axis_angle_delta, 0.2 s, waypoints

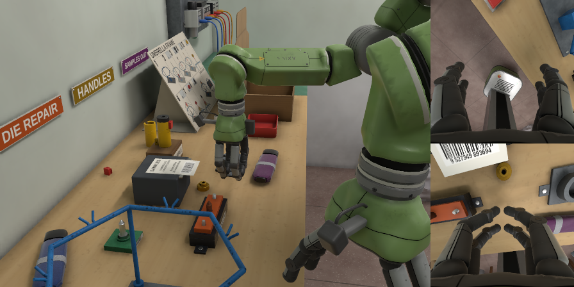R 432 -253 62, -1 0 -100, -54 -84 0, 5, tips 19 -11 146, 18 11 146, -18 10 146, -18 -11 146. L 437 297 179, 9 -3 -100, 44 -89 7, 126, tips 18 74 147, 18 -74 147, -18 -74 147, -18 74 147. Base. Camera 647 602 522, -18 -90 -40, -98 21 -3

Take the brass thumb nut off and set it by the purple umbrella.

right position: 0.0 -0.1 -4.5; rotation: -0.91 -0.40 -0.07 0.2; gripper: 0.6; thumb: -0.1 -0.1 0.0; index: 0.0 0.0 0.0; middle: 0.0 0.0 0.0; ring: 0.0 0.0 0.0
left position: 0.1 0.0 -0.1
base: 0.0 0.0 0.0
